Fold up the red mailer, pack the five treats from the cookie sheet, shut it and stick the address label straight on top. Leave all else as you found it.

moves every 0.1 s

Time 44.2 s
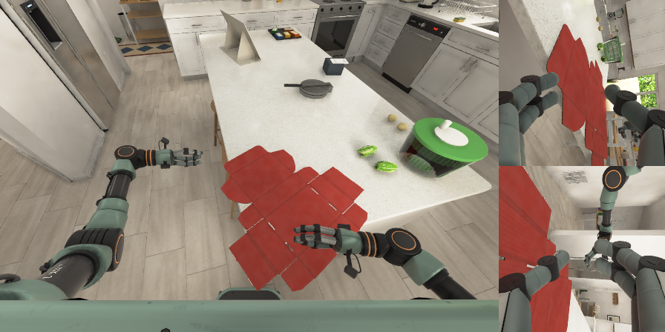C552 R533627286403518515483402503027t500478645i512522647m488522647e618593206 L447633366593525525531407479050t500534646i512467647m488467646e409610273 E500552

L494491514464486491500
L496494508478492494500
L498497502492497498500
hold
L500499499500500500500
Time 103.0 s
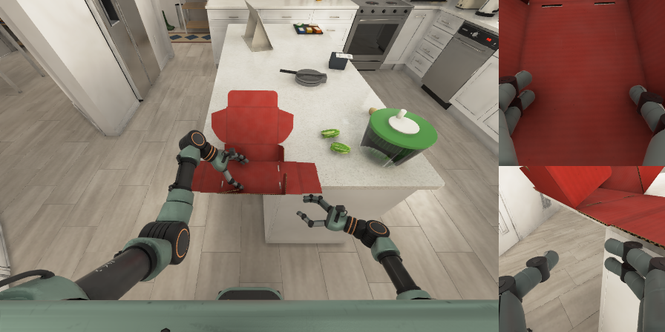C552 R551660326416517551552500586050t500466645i512532647m488533647e594618223 L491649357569572498490506401107t500562646i512439647m488439647e446613279 E500552

R499495516
R499487508
R499481503500500498500
R499480501499500498500i500501500
R497481501499500498500
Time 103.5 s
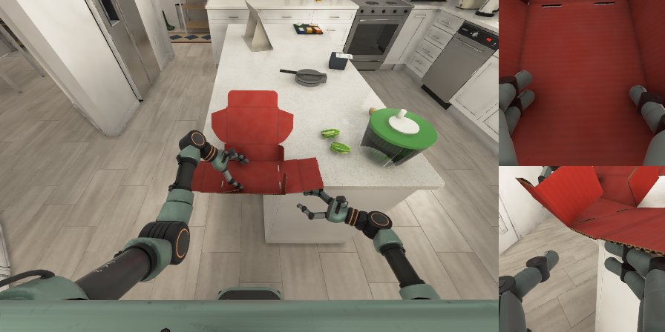C552 R550652329416520551552500586050t500466645i512532647m488533647e596618224 L491649357570572498490506401107t500562645i512439647m488439646e446613279 E500552

R494480501499501498500
R492479501499500498500 Lm500507501
R491480500498500497500
R490481501498500497500
R488483500498500497500i500501500 Lm500507502
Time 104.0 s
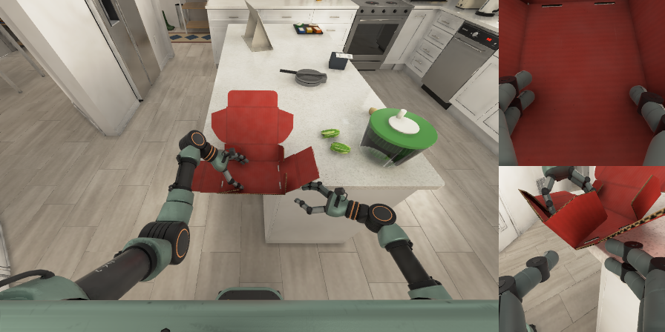C552 R546642329417525550552500585050t500466645i512533646m488533647e599615222 L491649357569572498490506401107t500562645i512439647m488439646e446613279 E500552

R486485501498500496500
R485486500498500496500
R480485500497500495500
R473485501496499494500
R487491501497500495500
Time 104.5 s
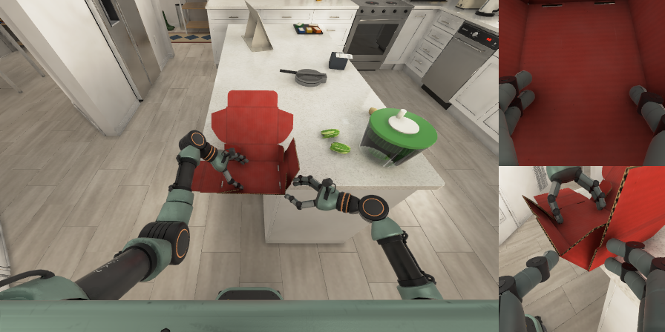C552 R535634330420536549552500585051t500466645i512535646m488533647e595618223 L491649357569572498491506401107t500562645i512439647m488439647e446613279 E500552

R514500499499500497500 Lm500508501
R532505498498500499500
R537506501494501500500i500498500
R537506504486503500500
R534505507476506500500 Lm500508502
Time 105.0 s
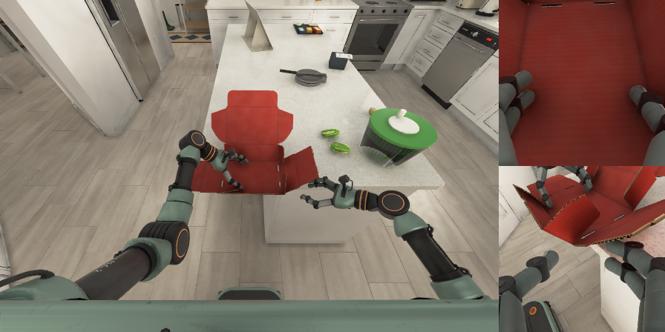C552 R552637330422545545555513583050t500466645i512533647m488533647e609608225 L490649357569572498490506401107t500562645i512439647m488439646e446613279 E500552

R534504509470509499500
R534504511469511498500
R533505514469512497500
R531505518470513496500 Lt500491502
R528504522470515495500
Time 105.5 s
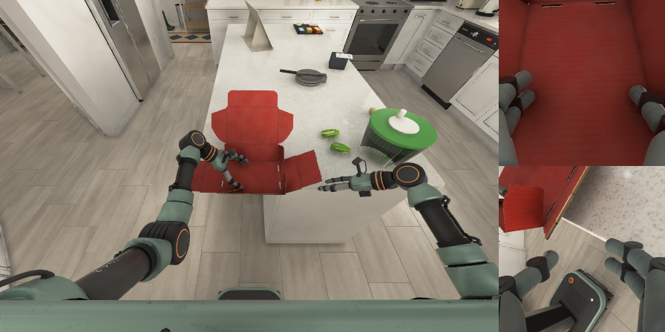C552 R571640337433569527571550549050t500466645i512533647m488533647e613605239 L490649357569572498491506401107t500562645i512439647m488439647e446613279 E500552

R524504526471516494500
R515503531473517493500
R506502535473518491500
R500500527480514492500
R498499512492506496500
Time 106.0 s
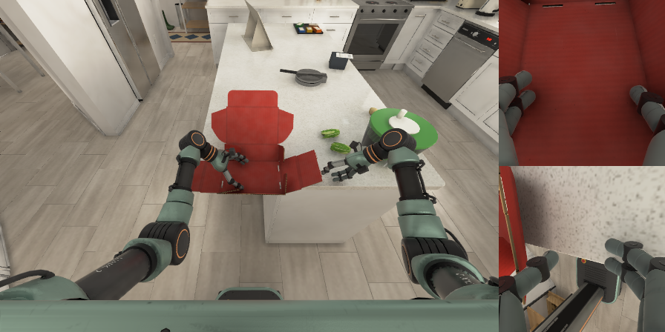C552 R577642351447584510585553504050t500466645i512533647m488533647e598608266 L491648356570572498491506401107t500563646i512439647m488440647e447613278 E500552

hold
hold
L501507498t500492501i500499500m500507501
R499500501 L501499499t500497502i500496500m500503502
L500488499t500498501m500502502
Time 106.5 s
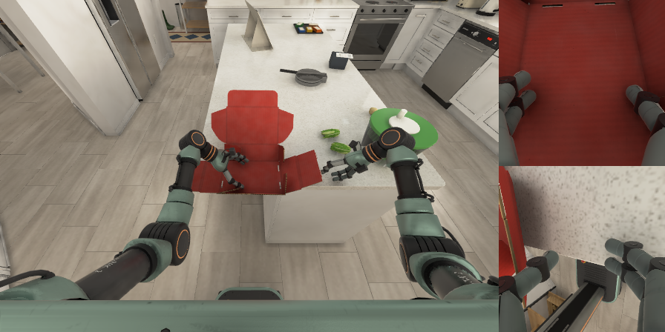C552 R577642350448584510585552504050t500466645i512533647m488533647e597608267 L491648356569572498491506401103t500558647i512436647m488441648e446613278 E500552

L499471499t500504500m500500501
R499498498500500500500 L497458499500500498500t500507499m500497500
R499498497 L494454501499499489500t500507499m500495499
L489457504498498479500t500505499m500495498
L483462509497498472500m500496498
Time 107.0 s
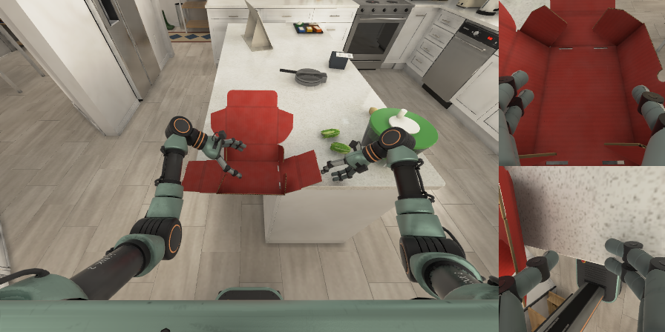C552 R576642350447584510585553504050t500466645i512533647m488533647e597608267 L488626357582557498494505400113t500566646i512435647m488437647e441612280 E500552

L478470514496498469500
L478485516496499473500
L481501516497499479500m500499500
L484508516497499481500
L487508512498499485500
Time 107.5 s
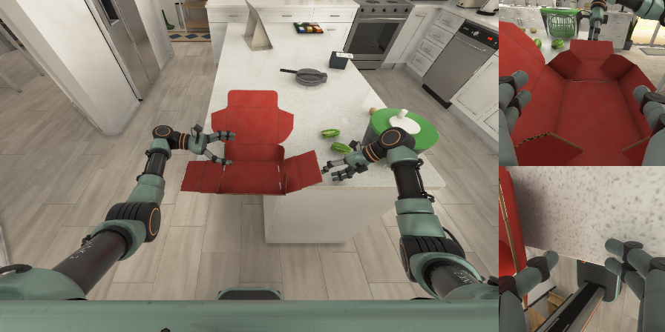C552 R577642350447584510585552504050t500466645i512533647m488533647e597608266 L479622366599517497497500400115t500567646i512435647m488434646e428605287 E500552

L493504505500499492500
L498501500500499498500
L500499498
hold
hold
hold
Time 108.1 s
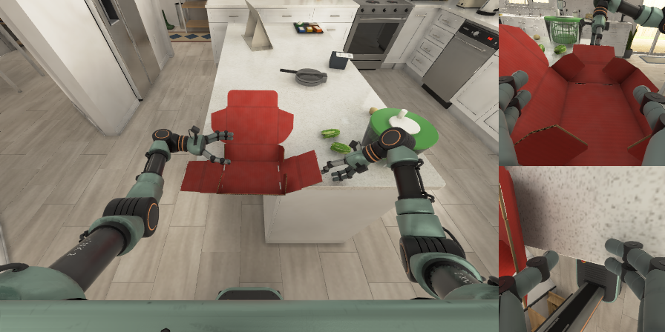C552 R577642350447584510585552504050t500466645i512533647m488533647e597608266 L478623367599513498498500400115t500567646i512435647m488434646e427602290 E500552

L499498498
L499498497
hold
hold
hold
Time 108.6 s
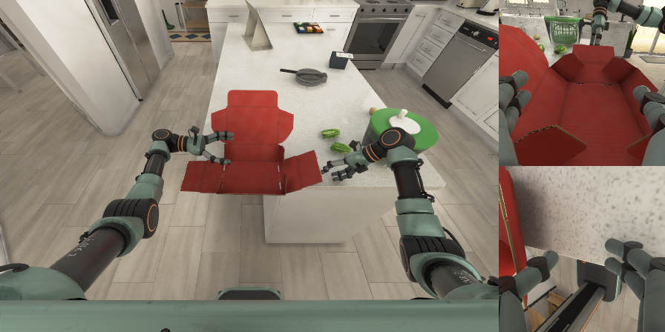C552 R577642350447584510585552504050t500466645i512533647m488533647e597608266 L478623366599513498498500400115t500567646i512435647m488434646e427603289 E500552

L497502500t500502500i500498500m500498500
L495506501498500500500
L496508500496499500500
L498510498494499500500
L499511498494499500500
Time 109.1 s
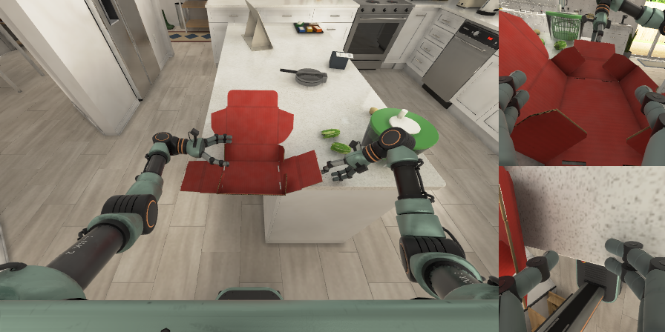C552 R577642350447584510585552504050t500466645i512533647m488533647e597608266 L476627367599513498499493400119t500569646i512433646m488432646e427601291 E500552

L500509497495499500500
L500503491498500500500
L499499483502500500500
L499498477503500500500
L499498476m500502501
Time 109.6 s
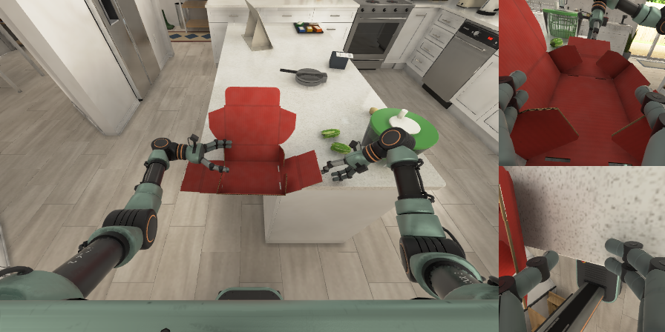C552 R576642350447584510585553504050t500466645i512533647m488533647e597608266 L476628360599513498499493400120t500569646i512433646m488431646e426607284 E500552

L499500477499500500500
L499501478498500500500
L499502479496500499500
L499503481495500499500m500502500
L499504487500501499500
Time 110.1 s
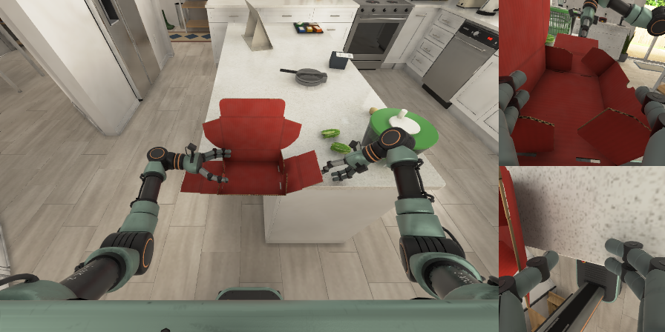C552 R577642350447584510585552504050t500466645i512533647m488533647e597608267 L476630350599513498500489401119t500569646i512433646m488433647e424615273 E500552

L499505495507501500500m500502500
L500506498510501500500
L500505499509501499500
L500503499505501499500
L499501499502501500500
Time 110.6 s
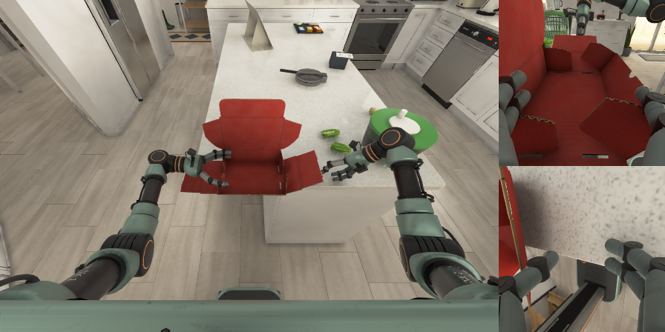C552 R576642350447584510585552504050t500466645i512533647m488533647e597608267 L476632350599512498498502400119t500569646i512433646m488434647e425616272 E500552

hold
Lt500499500m500499501
hold
Lt500496500i500505500m500505500
Lt500488500i500512500m500511500
Li500512500
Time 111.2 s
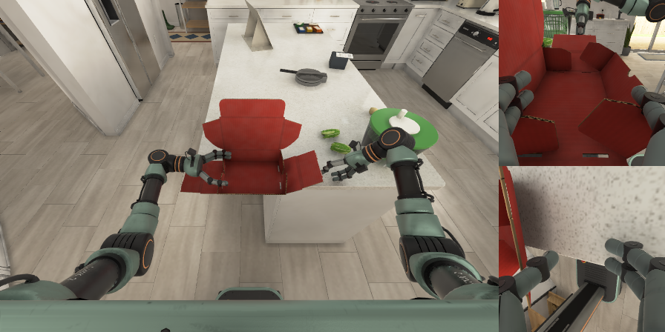C552 R576642350447584510585552504050t500466645i512533647m488533647e597608267 L476632350599513498497502400105t500562646i512440647m488439647e424616272 E500552

Lt500491500i500512500m500511500
L500500499t500494500i500505500m500511500
Lt500495500i500505500m500505500
Lt500494500i500505500m500505500
Lt500498500m500504500
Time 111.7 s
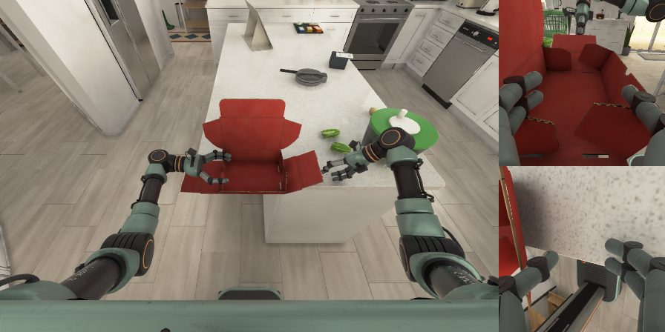C552 R576642350447584510585552504050t500466645i512533647m488533647e597608267 L476632350599513498497502400086t500553646i512450646m488449647e425616272 E500552

Lt500487501i500514500m500515500
Lt500473498i500524498m500525498
Lt500469496i500524497m500526497
L499500501t500479496i500512499m500513499
L499500502t500498499i500497501m500498501
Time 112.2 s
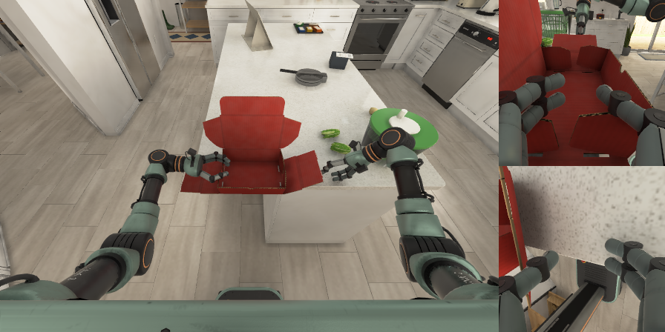C552 R577642350447584510585552504050t500466645i512533647m488533647e597608267 L476632350599513498497503400032t500523643i512474645m488474645e425616272 E500552

L499500502t500511502i500488502m500488502
L498500502t500515502i500487501m500486501
L498501502t500514502i500489501m500487501
L498502503t500510501i500492500m500489500
L498503503t500507500i500494500m500490500
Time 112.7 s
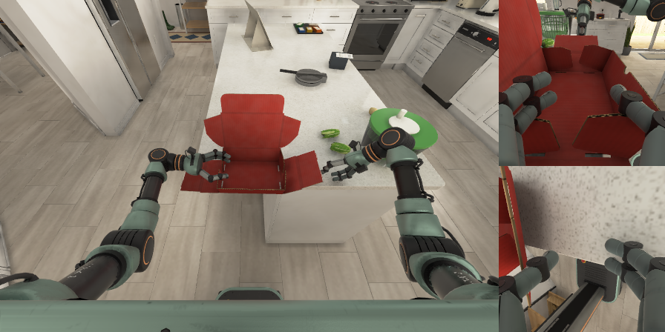C552 R576642351447584510585552504050t500466645i512533647m488533647e597608267 L475632352599513498497504400064t500541646i512458647m488462647e424615275 E500552

L498503503500500500500t500505500i500496500m500490500
L499502503t500504500i500497500
L499503503500500500500t500503500i500497500m500493500
L499504504500500500500t500502500m500493500
L499505504501500500500t500502500
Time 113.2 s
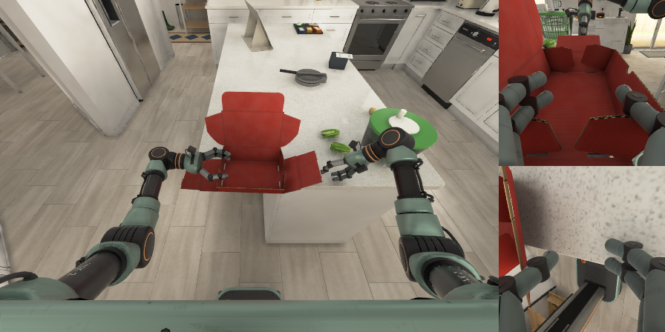C552 R576642351447584510585552504050t500466645i512533647m488533647e597608268 L475632354599513498497507400073t500546645i512454647m488460647e425614277 E500552

L499506504501500500500
L499506504501500500500
L499507504501500499500i500499500
L499508503501500499500
Lt500501500
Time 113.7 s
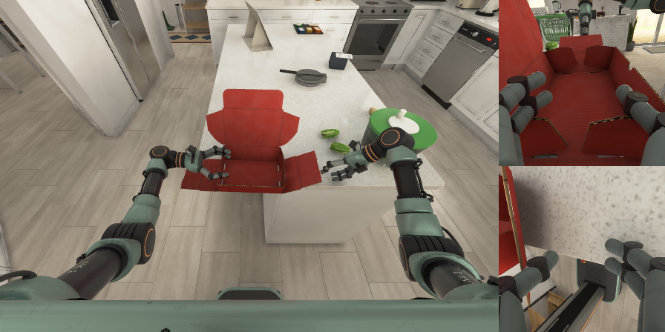C552 R576642351447584510585553504050t500466645i512533647m488533647e597608268 L475632356599513498497513401074t500547646i512453647m488459647e425612279 E500552

L498508501
hold
hold
Lt500483499i500517499m500511499
L498509499497500500500t500474497i500524498m500519498
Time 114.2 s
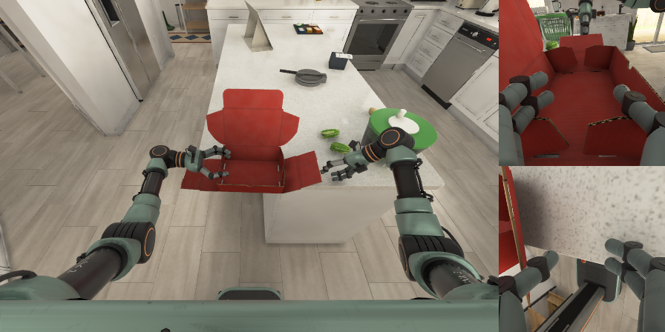C552 R576642351447584510585553504050t500466645i512533647m488533647e596608268 L475632356599513498497513401069t500544646i512456647m488461647e425612279 E500552

L499509498496500499500t500466492i500530495m500525495
L499507498496500499500t500468489i500527494m500522494
Lt500485495i500513497m500508497
Lt500503502i500499501m500496502
L499502498498500499500t500515507i500489504m500488504
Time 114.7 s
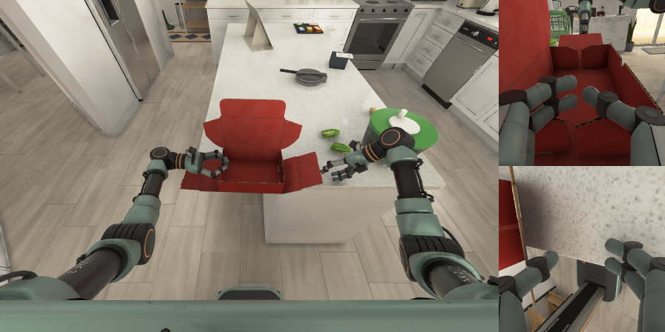C552 R577642351447584510585552504050t500466645i512533647m488533647e597608267 L475633355599513498497510401008t500511639i512485643m488487642e425613278 E500552

L499502497497500499500t500516506i500488504m500486504
Lt500513504i500490502m500487503
L499504498498500500500t500510502i500493501m500489502
L499505498t500508502i500495501m500491502
L499506497498500500500t500507501i500496500m500491501
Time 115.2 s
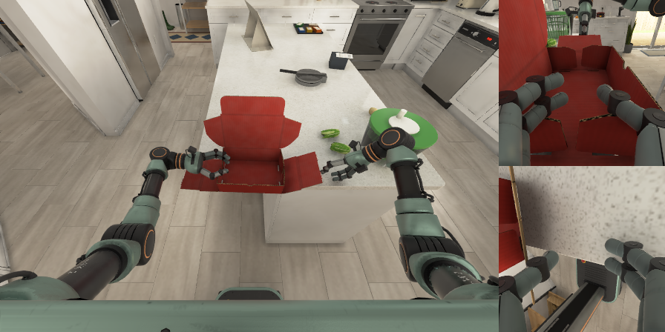C552 R576642351447584510585553504050t500466645i512533647m488533647e597608267 L475633354599513498497508400034t500526644i512472646m488477645e425613278 E500552

Lt500506501i500497500m500492501
Lt500505501i500497500
Lm500493501
Lt500504501
R498500500
R491505499500501500500
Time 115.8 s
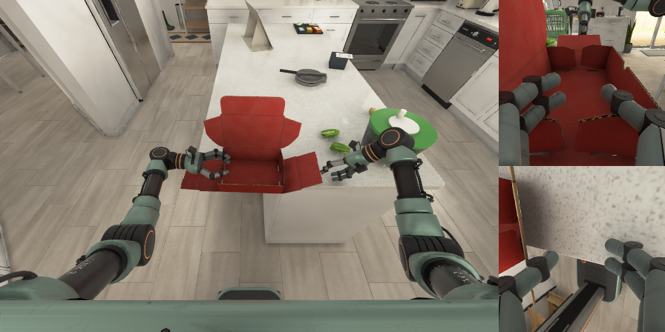C552 R576642351447584510585553503050t500466645i512533647m488533647e597608268 L475633354599513498497507400041t500530645i512469646m488475646e425613278 E500552

R483509499500502500500
R481500499500501501500
R483489500500500502500
R486489501500500502500
R486494501500500502500 Lt500503500
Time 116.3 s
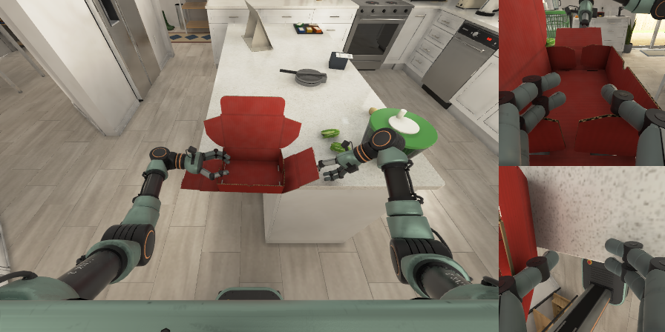C552 R567641351445583511584555502050t500466645i512533647m488533647e593610267 L475633354599513498497507400041t500530645i512469646m488475646e425613278 E500552

R485494501500500503500
R483491501500499504500
R482489501500499504500
R481489501500500505500
R479488501500500505500
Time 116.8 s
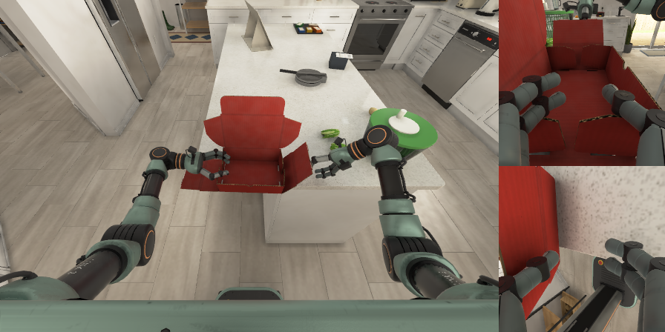C552 R558636351439578511579561503050t500466645i512533647m488533647e589611268 L475633354599513498497507400042t500531645i512469646m488475646e425613278 E500552

R478487501500499504500
R478487502500499504500
R478488501500500504500
R478490501
R479494501500500499500
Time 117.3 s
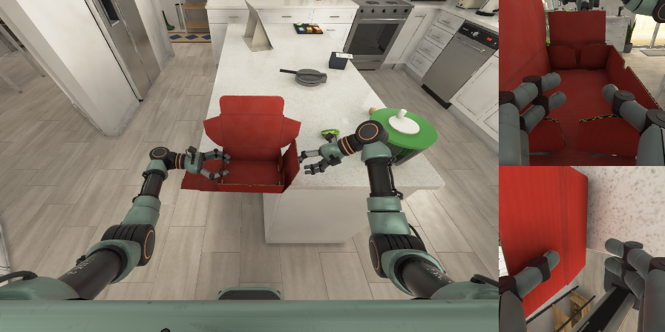C552 R547630352435575511575566503049t500467645i512533647m488533647e583613271 L475633354599513498497507400042t500531645i512469646m488475646e425613278 E500552

R479496501500500498500
R479497501500500497500
R475501501500500495500
R471506501500501492500t500498501
R472512501499501489500
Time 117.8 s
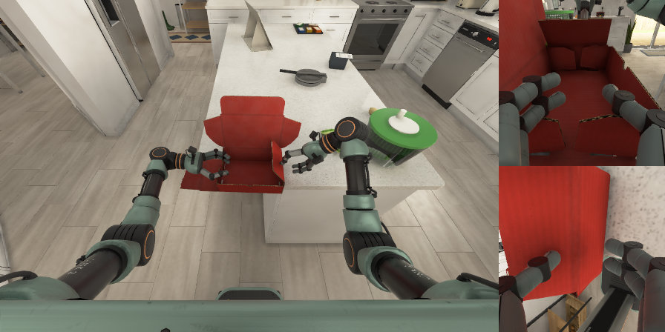C552 R534630352442581511582558503048t500468645i512533647m488533647e569616273 L475633354599513498497507400043t500531645i512469646m488474646e425613278 E500552

R476517501499501487500
R483518500499501490500t500496501
R489519499500501493500t500497500
R493521500500501494500t500498500
R495522500499501494500
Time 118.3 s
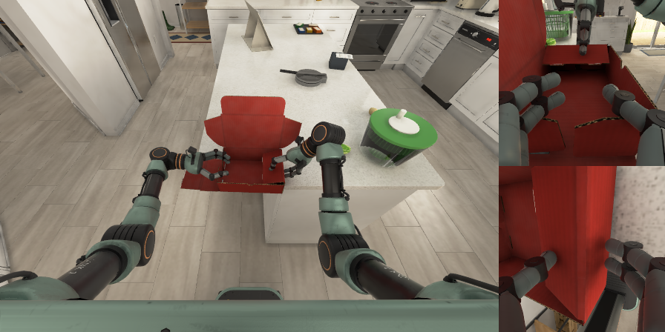C552 R527639353455588512589545501053t500463646i512533647m488533647e555617273 L475633354599513498497508400043t500532645i512469646m488474646e425613278 E500552

R496523500499501492500
R498521499499501491500t500502500
R499515499t500503500
R500506500500500497500t500504500
Rt500504500
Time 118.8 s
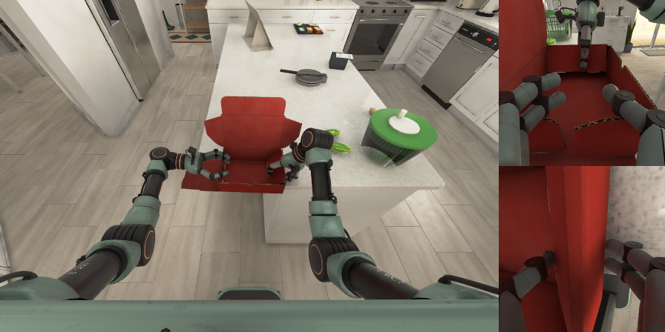C552 R527646352463592511593537500053t500463646i512533647m488533647e549618271 L475633354599513498497508400043t500532645i512469646m488474646e425613278 E500552

Rt500504500
R501501500500500500500t500504500
Rt500504500
hold
Rt500504499
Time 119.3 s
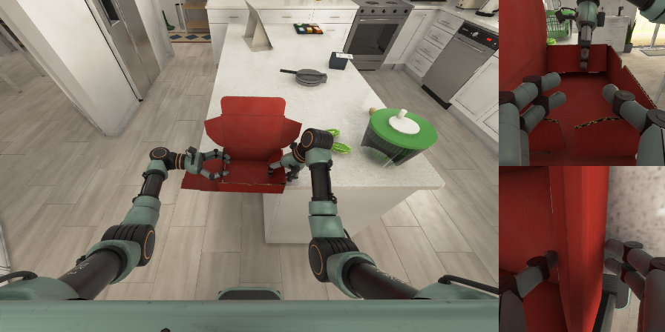C552 R527646352463592511593537500051t500465646i512533647m488533647e549618270 L475633354599513498497508400043t500532645i512469646m488475646e425613277 E500552

hold
R502501501499500499500t500502499i500495500m500495500
R503501501498500498500t500501500
R504501501497500496500t500501500i500495500m500495500
R505502501496500495500t500501500i500495500m500495500
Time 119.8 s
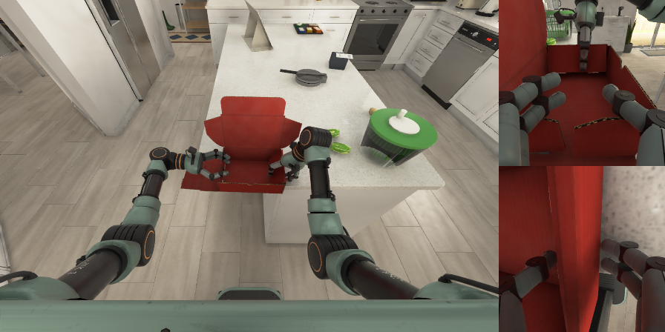C552 R528647352467594508594533499047t500464646i512528647m488528647e548617272 L475633354599513498497508400043t500532645i512469646m488475646e425613277 E500552

R505502501496500496500t500501500i500495500m500495500
R505502501497500496500i500495500m500495500
R505502501497500495500t500501500i500495500m500495500
R504502500496500495500i500495500m500495500
R503501501497500496500i500495500m500495500
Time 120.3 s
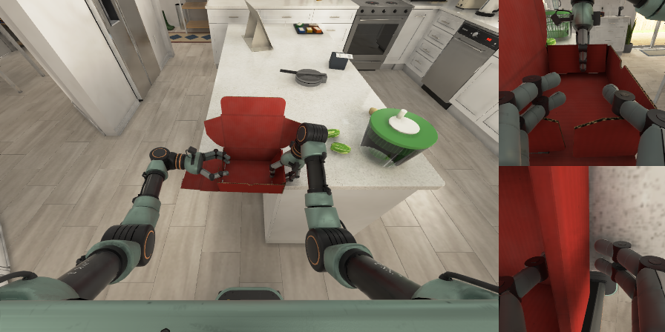C552 R530648352474597502597526497042t500463646i512522647m488522647e547615275 L475633354599513498497508400043t500532645i512469646m488475646e425613277 E500552

Rt500501499i500495500m500495500
R501501500i500495500m500495500
R501501500t500501500i500495500m500495500
Rt500501500i500495500m500495500
Rt500501500i500495500m500495500
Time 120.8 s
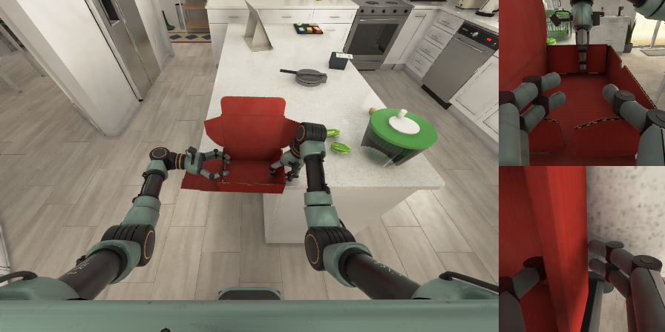C552 R531648352476597501597524497035t500462646i512514647m488514647e547614276 L475633354599513498497508400043t500532645i512469646m488475646e425613277 E500552

Rt500501500i500495500m500495500
R500499500i500495500m500495500
R500498500i500495500m500495500
R500497500t500504500i500497499m500497499
R500497500500500501500t500517497i500489495m500489495
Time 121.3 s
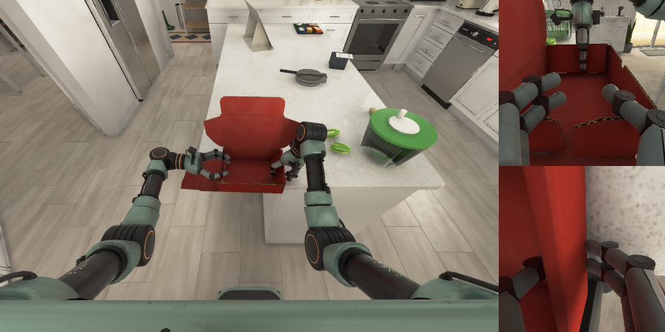C552 R531647352476597501597524497032t500461646i512511647m488510647e546614276 L475633354599513498497508400043t500532645i512469646m488475646e425613277 E500552

R500497500500500504500t500529492i500481490m500482490
R501498500500500506500t500531490i500478488m500479488
R500498501500500507500t500524491i500478489m500479489
R500498501500500507500i500478490m500479491
R499498500500500506500
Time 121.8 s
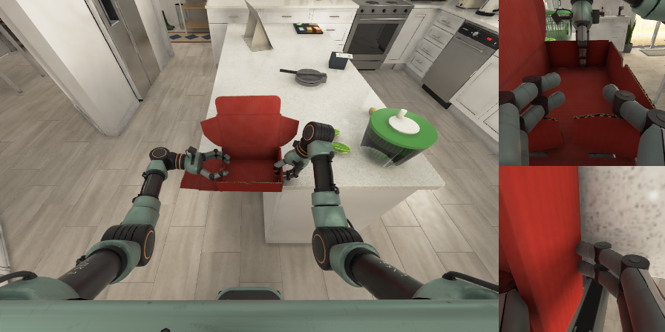C552 R531647352467594501594533497006t500478643i512501644m488501643e551615276 L475633354599513498497507400043t500532645i512469646m488474646e425613277 E500552

R499498500500500507500t500518493
R499497500500500508500t500519492i500481490
R500496500501500509500
R501496500501500509500
R501496500501500510500
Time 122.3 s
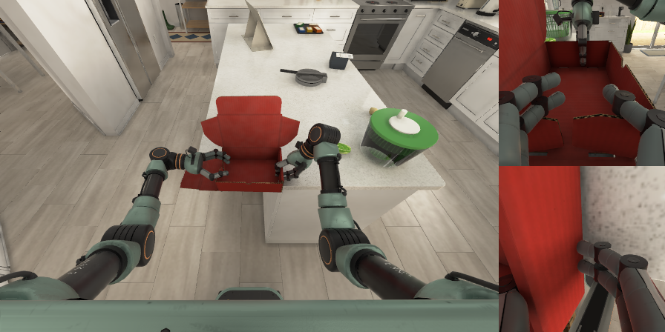C552 R532646352459591502591541496008t500477643i512503645m488502645e555616275 L475633354599513498497507400043t500532645i512469646m488474646e425613277 E500552

R502496500500500511500i500479488m500480489
R501497500500499507500
R499499500501499499500
R497500500500500493500
R496502499499500491500
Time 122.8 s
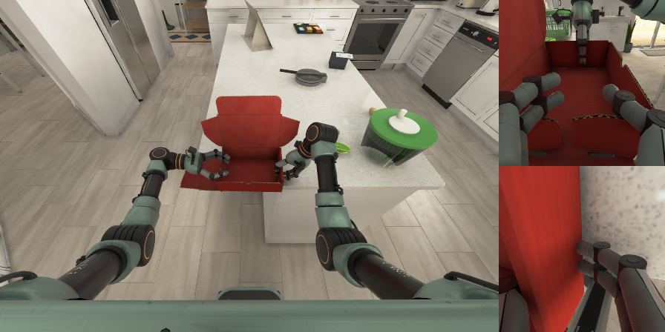C552 R531646352465594501594535496006t500478643i512502645m488501645e553615275 L475633354599513498497507400044t500532645i512469646m488472646e425613277 E500552

R496503499500499492500
R497502499500499496500
hold
hold
R498501499500500498500
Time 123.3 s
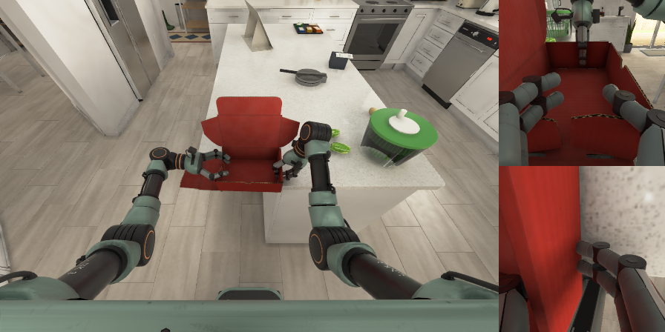C552 R531647352471596501596529497005t500478643i512501645m488500645e549615276 L475633354599513498497507400044t500532645i512469646m488472646e425613277 E500552

R497501499499500495500
R497500499499500499500t500520493i500477487m500479489
R498499499500500504500
R500499499500500506500
R501499499500500506500
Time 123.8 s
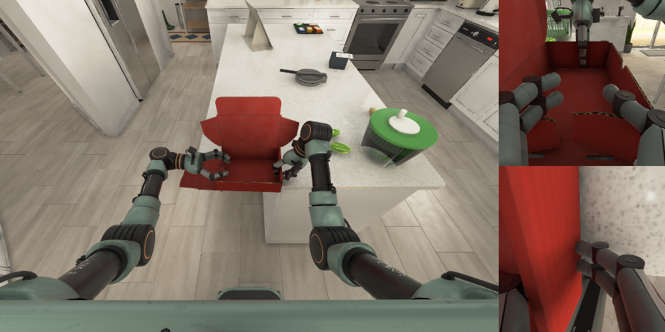C552 R531646352469595501595531497005t500477644i512500646m488500646e549615276 L475633354599513498497507400045t500532645i512469646m488472646e425613277 E500552

R500500500500500506500
R500499500500500507500t500522491
R501499499500500508500
R501498499500500508500
R502497499500500508500
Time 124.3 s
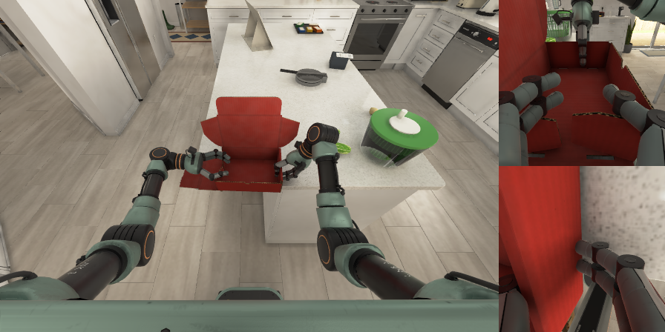C552 R531646352460592501592540496007t500476644i512501646m488500646e554615275 L475633354599513498497507400044t500532645i512469646m488472646e425613277 E500552

R502496499501500509500
R503496499501500510500
R503496500501500510500
R500497500500499503500
R497499500500499496500t500524490i500476485m500477486
